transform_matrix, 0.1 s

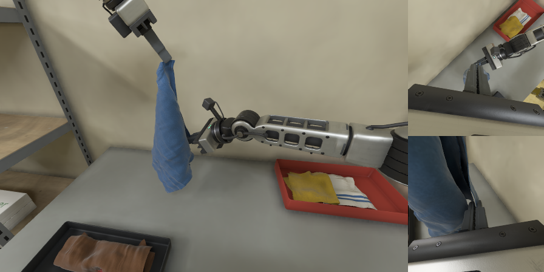R 607 -9 206, 54 68 -50, 83 -51 21, 2. L 574 37 460, 31 -49 -81, -93 -34 -15, 2. Base. Head -6 32. Camera 129 -9 512, 85 -8 -52, -10 -100 0
right matrix: 0.119 0.833 0.540 0.607 0.529 -0.514 0.675 -0.009 0.840 0.205 -0.502 0.206; gripper: 0.002
left matrix: 0.199 -0.929 0.312 0.574 -0.805 -0.336 -0.489 0.037 0.559 -0.154 -0.815 0.460; gripper: 0.002
base: 0.000 0.000 0.000
head: -0.100 0.552

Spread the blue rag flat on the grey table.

right matrix: 0.120 0.833 0.540 0.606 0.532 -0.513 0.673 -0.012 0.838 0.207 -0.505 0.206; gripper: 0.000
left matrix: 0.196 -0.930 0.309 0.574 -0.806 -0.333 -0.490 0.037 0.559 -0.153 -0.815 0.459; gripper: 0.000
